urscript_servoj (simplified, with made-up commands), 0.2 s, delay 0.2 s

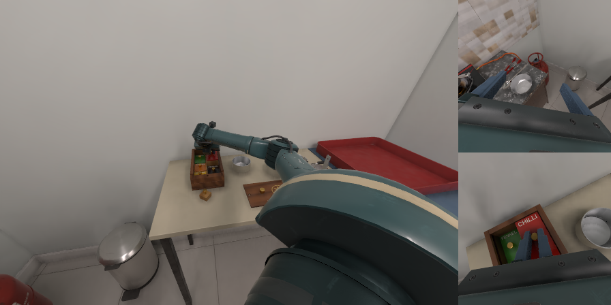R joints 65 56 -62 74 -143 79 73, 594 -533 93, 36 -53 -77, -83 -56 0, 14. L joints 67 130 -22 141 -77 57 15, 316 372 404, 86 11 -50, -11 -92 -38, 110. Torso joints 324. Base. Head -50 31. Camera 87 -69 495, 55 -66 -51, -77 -64 0
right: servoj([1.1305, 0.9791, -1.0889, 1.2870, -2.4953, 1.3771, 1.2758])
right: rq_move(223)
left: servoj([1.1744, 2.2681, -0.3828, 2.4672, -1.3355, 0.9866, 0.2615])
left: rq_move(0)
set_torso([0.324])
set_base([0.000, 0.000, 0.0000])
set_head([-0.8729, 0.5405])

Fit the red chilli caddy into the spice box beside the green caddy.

right: servoj([1.1156, 0.9766, -1.0921, 1.2847, -2.5022, 1.3634, 1.2879])
right: rq_move(255)
left: servoj([1.1760, 2.2686, -0.3842, 2.4674, -1.3351, 0.9864, 0.2606])
set_base([0.000, 0.000, 0.0001])
